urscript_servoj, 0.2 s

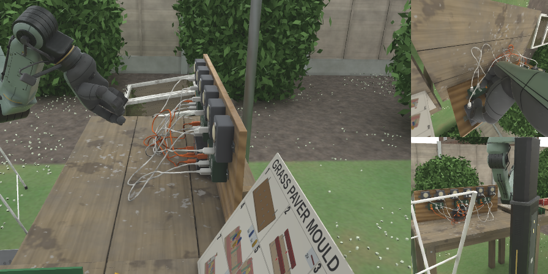R joints 83 35 102 41 -112 -155, 290 -613 313, 52 -73 -45, 36 66 -66, 19, tips 22 29 128, 23 83 130, 8 52 89, -13 48 80. Torso joints 659. Base. Camera -85 -1376 613, 58 72 -38, 79 -62 3
servoj([1.4527, 0.6195, 1.7736, 0.7102, -1.9585, -2.7123])
rq_move(212)
set_thumb([0.022, 0.029, 0.128])
set_index([0.023, 0.083, 0.130])
set_middle([0.008, 0.052, 0.089])
set_ring([-0.013, 0.048, 0.080])
set_torso([0.659])
set_base([0.000, 0.000, 0.0000])

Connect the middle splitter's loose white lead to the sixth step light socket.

servoj([1.4590, 0.6212, 1.7769, 0.7145, -1.9674, -2.7113])
set_index([0.023, 0.084, 0.130])
set_middle([0.008, 0.053, 0.089])
set_base([0.000, 0.000, -0.0001])
